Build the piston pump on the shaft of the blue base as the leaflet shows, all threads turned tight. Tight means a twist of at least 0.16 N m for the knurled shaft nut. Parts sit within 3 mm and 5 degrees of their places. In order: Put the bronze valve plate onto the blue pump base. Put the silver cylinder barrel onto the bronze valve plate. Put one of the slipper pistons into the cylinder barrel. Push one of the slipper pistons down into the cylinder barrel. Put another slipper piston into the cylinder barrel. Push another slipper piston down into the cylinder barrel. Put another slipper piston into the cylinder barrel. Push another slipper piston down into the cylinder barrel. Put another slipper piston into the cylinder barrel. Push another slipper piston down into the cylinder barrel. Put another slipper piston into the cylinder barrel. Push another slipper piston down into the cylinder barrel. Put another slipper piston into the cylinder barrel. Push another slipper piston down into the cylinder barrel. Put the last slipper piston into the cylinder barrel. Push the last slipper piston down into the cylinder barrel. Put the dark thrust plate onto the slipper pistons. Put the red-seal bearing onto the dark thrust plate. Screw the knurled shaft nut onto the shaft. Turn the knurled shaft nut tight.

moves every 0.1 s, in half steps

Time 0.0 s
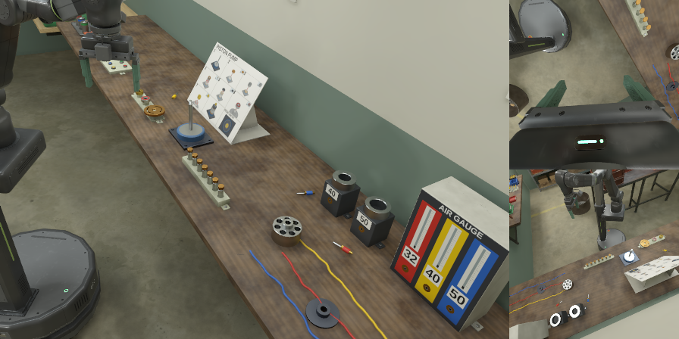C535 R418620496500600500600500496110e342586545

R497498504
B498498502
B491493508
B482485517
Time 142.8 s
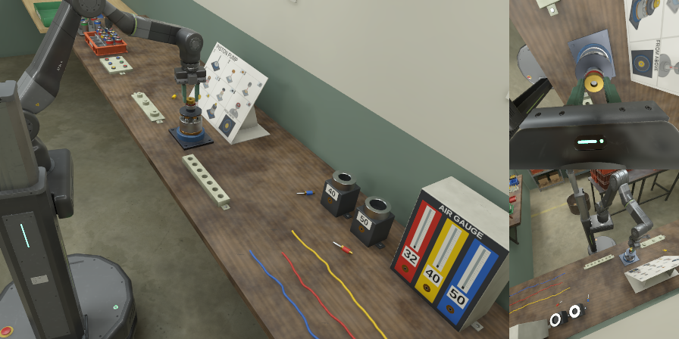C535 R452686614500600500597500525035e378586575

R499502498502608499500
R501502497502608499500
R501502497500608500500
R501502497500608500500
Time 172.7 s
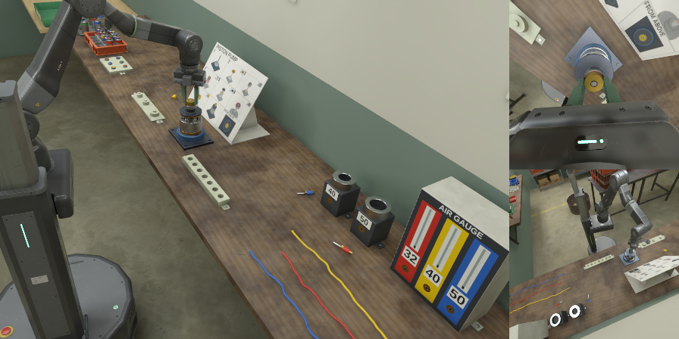C535 R451687614500600500597500475035e378587575

R502500499501610502500
R502500499501610502500
R504500498500610500500
R504500498502610499500
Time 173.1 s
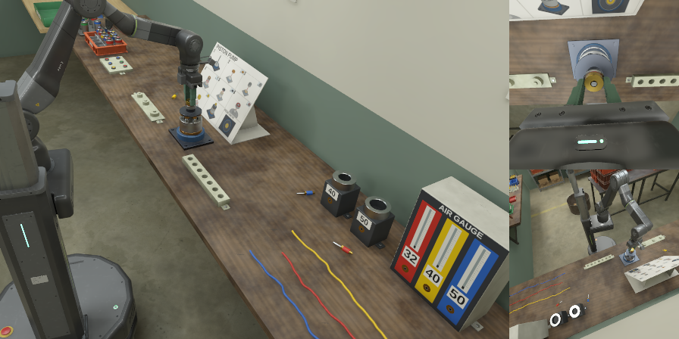C535 R451688614499600500548500412035e379587575

R504500498502610499500
R504500498499608498500
R505500496499608498500
R505500496499610498500
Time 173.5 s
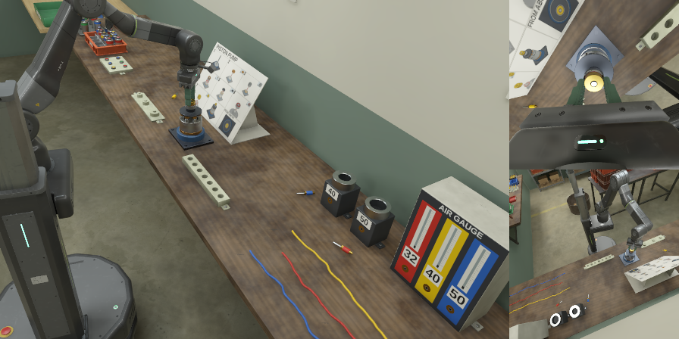C535 R451688615499600500480500402035e379587575

R504500494499610498500
R504500494499610498500
R504500494499610498500
R503500492499610498500
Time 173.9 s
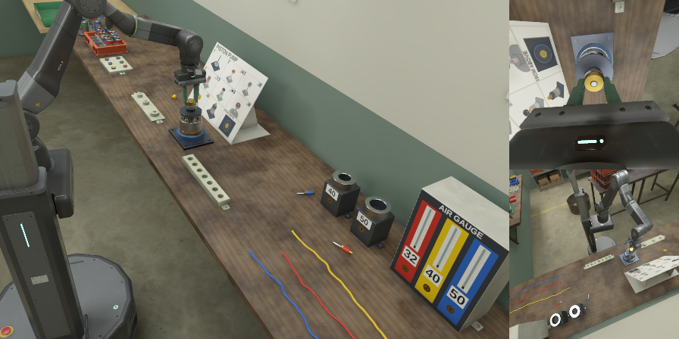C535 R451688615500600501410500456035e379587575

R503500492500610500500
R501500493500612500500
R500498496500612500500
R501498497497604499500
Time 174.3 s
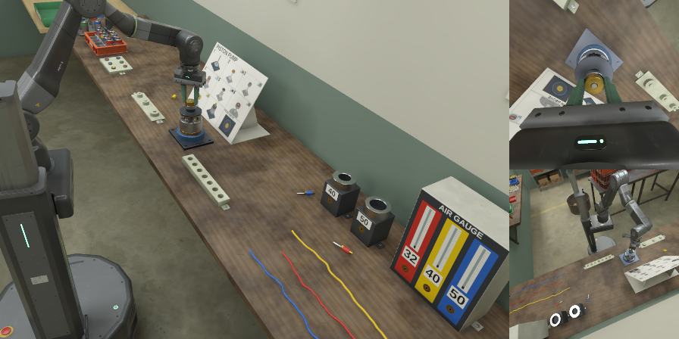C535 R451688614500600501406500534036e379587575

R504498498500568500500
R504498498500528500500
hold
hold
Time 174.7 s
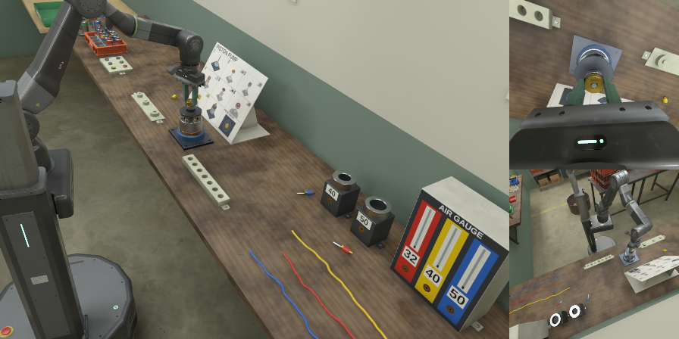C535 R451688614499600500420499560035e379587575

R503498496501500497519
hold
hold
hold
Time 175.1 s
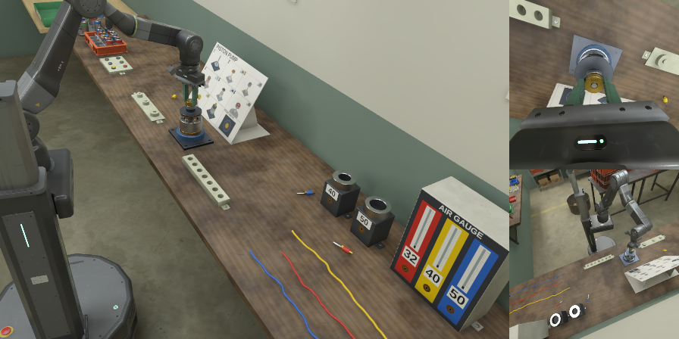C535 R452688614500600500420500561046e379587575

hold
hold
R496494502500500500500
R496476502
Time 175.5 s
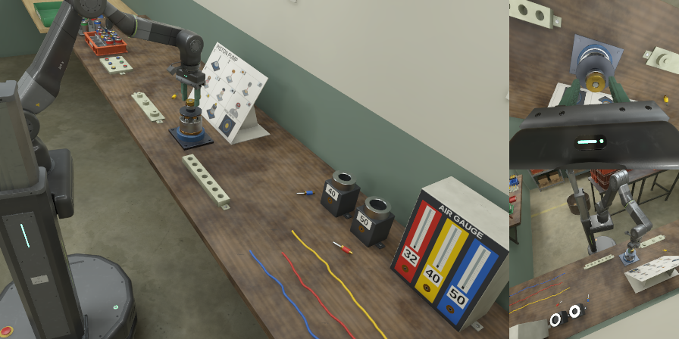C535 R452687614500600500421500561054e379587575

R497452499500500500540
R499428498500500500540
R499414498500500500535
R499410498
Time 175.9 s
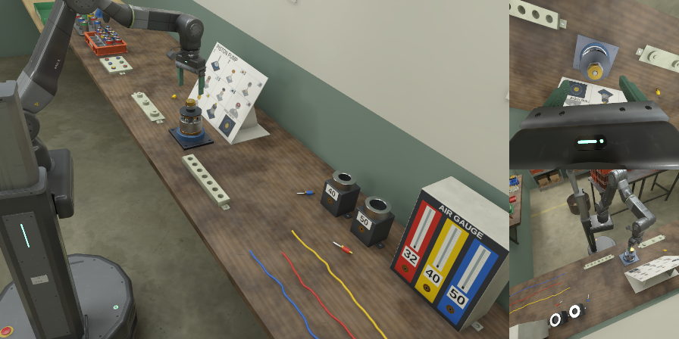C535 R452671614500600500421500561094e375583572

R497414499
R497430499
R497450499
R497474499
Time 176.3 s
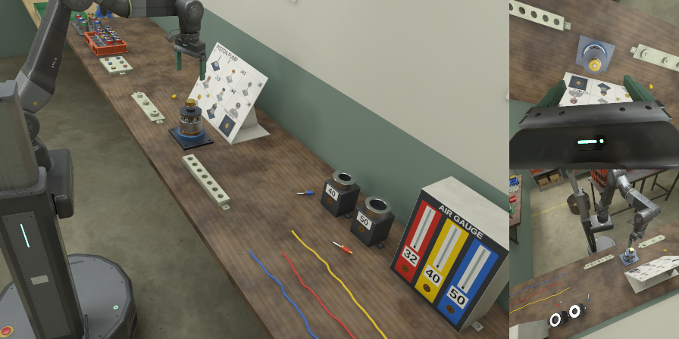C535 R452658614500600500421500561110e372581569

hold
hold
hold
hold
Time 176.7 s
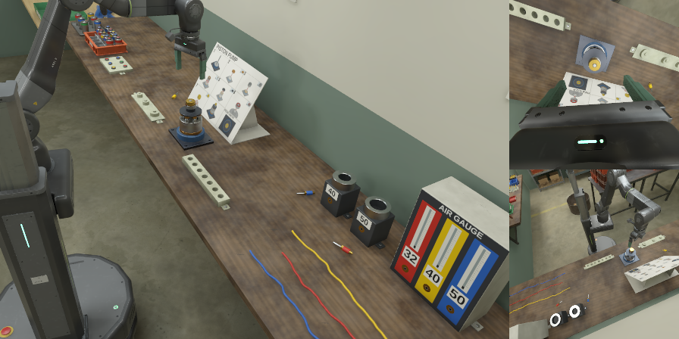C535 R452658614500600500421500561110e372581569

hold
hold
R498500501
hold
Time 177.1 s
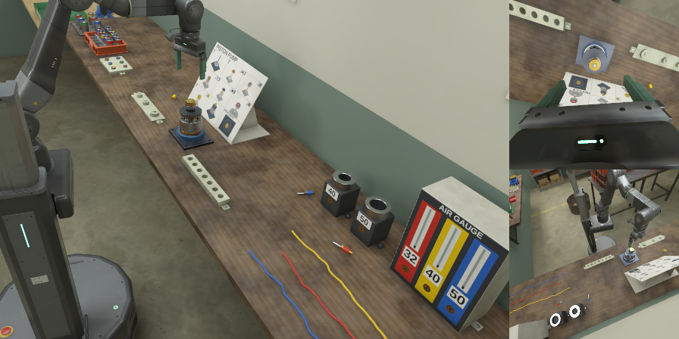C535 R452658614500600500421500561110e372581569

hold
hold
hold
hold
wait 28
done
